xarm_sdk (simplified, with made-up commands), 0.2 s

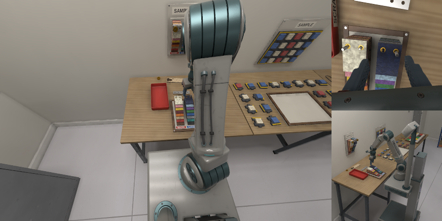R 496 -48 122, 9 2 -100, 17 -98 0, 58. Base. Head -5 56. Camera -7 144 695, 56 -5 -83, -9 -100 0
arm.set_servo_cartesian([496.1, -48.3, 122.5, -179.9, -5.2, 10.0])
arm.set_gripper_position(447)
base.move(0.0, 0.0, 0.0)
head.move(-5.0, 56.0)

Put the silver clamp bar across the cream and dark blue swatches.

arm.set_servo_cartesian([524.1, -43.2, 123.0, -180.0, -4.1, 28.3])
arm.set_gripper_position(357)
base.move(-0.1, 0.0, 0.0)
